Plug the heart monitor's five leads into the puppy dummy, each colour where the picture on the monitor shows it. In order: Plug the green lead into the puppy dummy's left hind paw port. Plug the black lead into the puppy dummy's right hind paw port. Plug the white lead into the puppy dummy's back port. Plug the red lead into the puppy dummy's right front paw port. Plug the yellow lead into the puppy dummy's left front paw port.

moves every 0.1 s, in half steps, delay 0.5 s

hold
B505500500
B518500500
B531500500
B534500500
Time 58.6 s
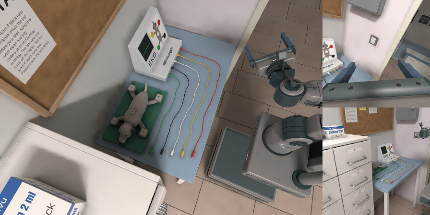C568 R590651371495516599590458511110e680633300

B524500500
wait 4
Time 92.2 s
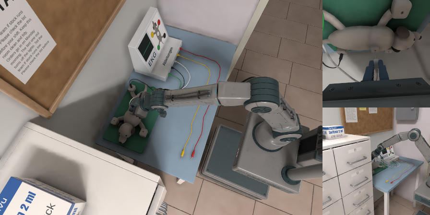C568 R458725335438577517472500404011e574645313

R500516500
R502514501
R500512500
R499512502
R499512502
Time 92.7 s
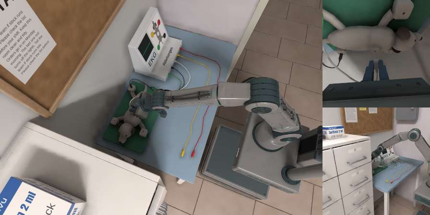C568 R458726335438576517473500404011e574645313

R502512501
R500516500
R500520500
R500524500
R500526500
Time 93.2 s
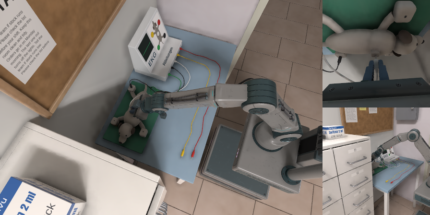C568 R458730335438576518473500404011e572646313

R498530499
R498532499
hold
R500524500
R500516500
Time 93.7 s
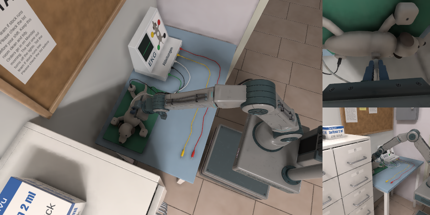C568 R458732335437575518473500404011e571647313

R500506500
R500500500
R501496498
hold
hold
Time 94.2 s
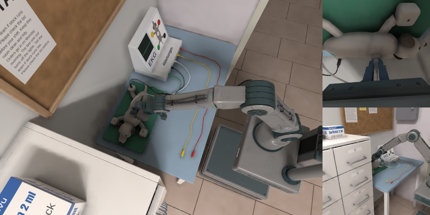C568 R458733336436575518473500404011e571647312

R500496500500500500517
hold
R502498501
hold
R504498499
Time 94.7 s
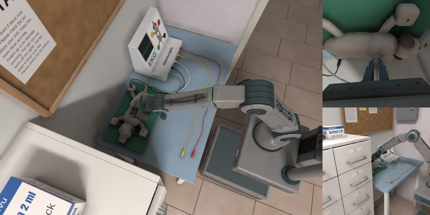C568 R457733336438576518473500404011e571647313

R509496498
R520490493498502499500
R533486486493506496500
R547486477486512492506
R557488472478518490500
R565496468471524486500
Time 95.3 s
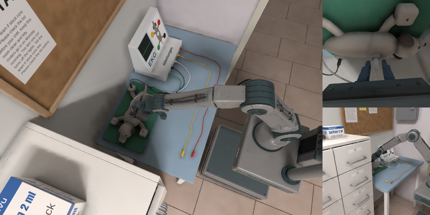C568 R458732335438576518473500404028e571647312

R569500467463528482500
R569506465460532479500
R572508463460532479500
R571512461460532479500
R570514463460532479500
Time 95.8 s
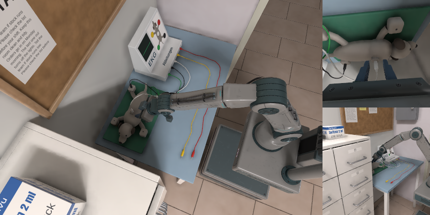C568 R467729331443580515465493407034e578642311

R570516463458532478500
R569516460458532478500
R569518460460534479500
R569520460460534481500
R569520460460532481500
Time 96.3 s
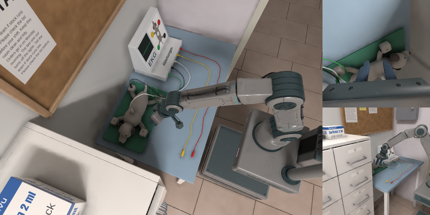C568 R486730321459591499439472426034e587636313

R566520462458532478500
R564522461458532478500
R564524461460532479500
R567526460460532481500
R565528459460532481500
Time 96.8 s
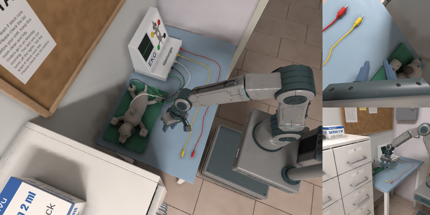C568 R503735311473593475415464460034e593634316

R560528462460532481500
R551526466462530479500
R541524472465526482500
R529522477473522486500
R519518484480516490500
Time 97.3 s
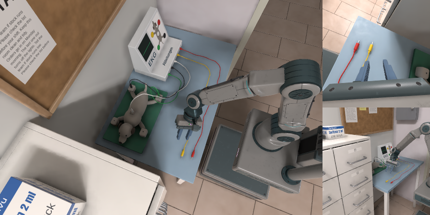C568 R520741301478583449404474499034e597632319

R509512488488510493500
R503508495493506496500
hold
R500500500498500499500
hold
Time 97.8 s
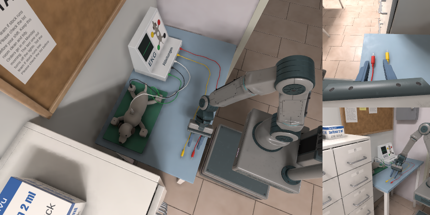C568 R532747293474567431405493529034e594634323

hold
R498508493
R496518484
R493524480
R493526480
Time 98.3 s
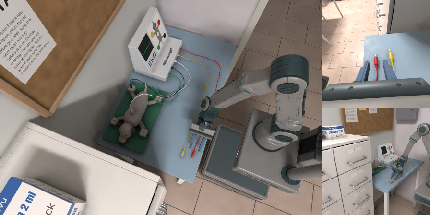C568 R533749291473563428406499535034e592635325

R496524484e475512493
R497520487
R498516493
R499512498
hold
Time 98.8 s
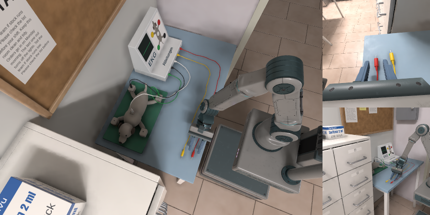C568 R533752289473563427406499534034e589637325

hold
R500504500502502501466
hold
hold
hold
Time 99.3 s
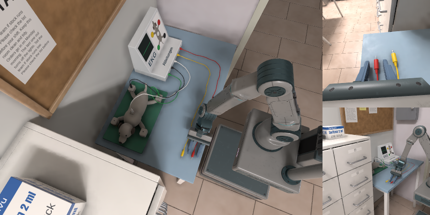C568 R532757286473563427406499534034e584639325

R498504501500500500500
hold
hold
hold
R495490505504498501500
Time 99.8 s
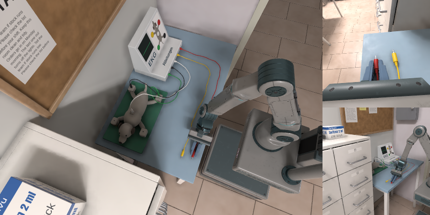C568 R532757286472563428406499535011e584639325

R487476511506496502500
R472460519511490505500
R455454527519486507500
R435450534528482512500
R421448539534476513500
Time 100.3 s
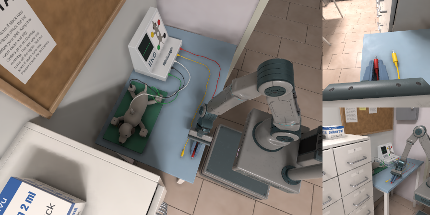C568 R532756286472563427406499535011e584639325

R410448542540472515500
R403450544543472516500
R399452543543470518500
R397456543543470518500
R397462543543470518500
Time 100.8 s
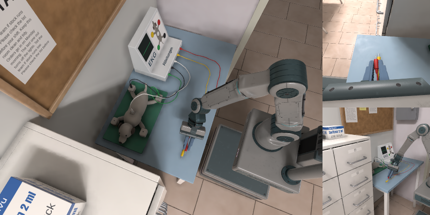C568 R519744293477575437403486519011e590635320

R398464541543470518500
R398466541543470518500
R398470541545470518500
R398476541545470518500
R397482539543468518500
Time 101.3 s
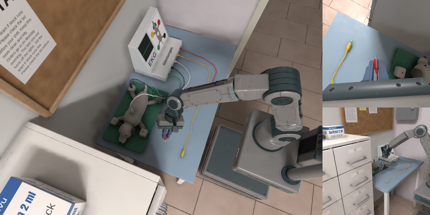C568 R496733303479590461405472488011e586637316

R397488539543468518500
R398494539543470518500
R400502540545470518500
R401512536545468518500
R413526533543470518500
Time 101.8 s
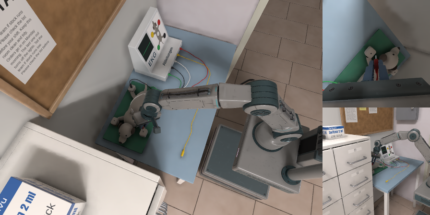C568 R469725314471595491418470452011e573646311

R429534526539472517500
R449536520534476513500
R468536512526480511500
R481530507517486507500
R491520502511492505500
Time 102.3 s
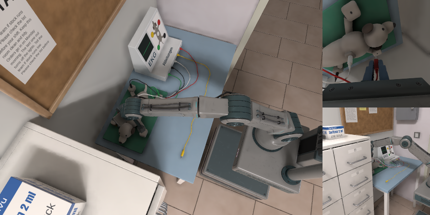C568 R443726324455588517439484422011e558661308

R498510501
hold
R501500502
hold
R500502500
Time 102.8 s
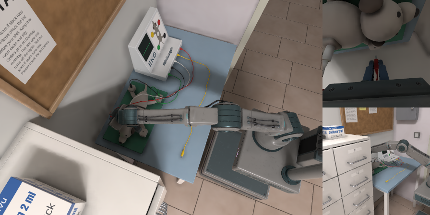C568 R433734327443578528455499411011e552669304

R500508500
R499514502
R499520502
R502520501
R502518501
R500514500
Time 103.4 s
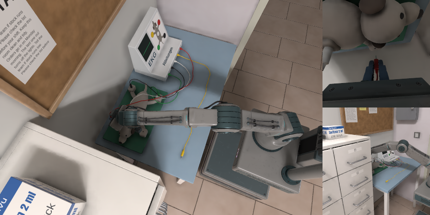C568 R433735328443577529455500411011e552669303

R500512500
R500512500
R500510500
R500512500
R500516500
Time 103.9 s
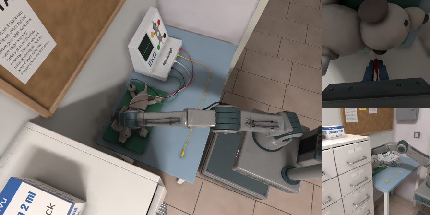C568 R433739328443577529455500411011e551671303

R500522500
R500528500
R500528500
R498534499
R498538499
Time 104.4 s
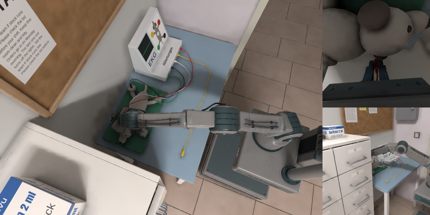C568 R433742328442576529455500411011e550672303

hold
R500528500
R500520500
R500508500
R500502500
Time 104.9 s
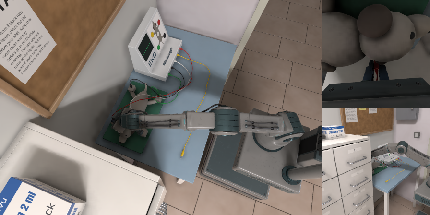C568 R433744328441575529455500411011e550673302

R500498500
hold
hold
hold
hold
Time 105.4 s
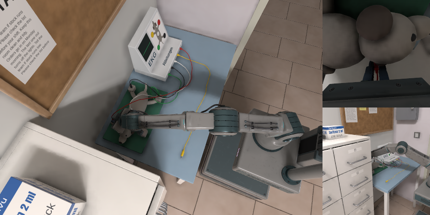C568 R433744328441576529455500411011e550673302

R500496500
hold
hold
R500496500500500500517
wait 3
R504498499
R509490496
